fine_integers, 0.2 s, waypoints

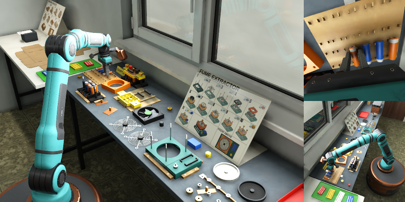R 498 723 22, 0 0 -100, -28 96 0, 21. Base. Camera 180 -1197 894, 27 83 -49, 95 -32 -2
49842,72299,2169,-4418,31089,25,2134,0,0,0

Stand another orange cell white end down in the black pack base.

49875,72250,2194,-4417,31088,33,0,-8,10,-1
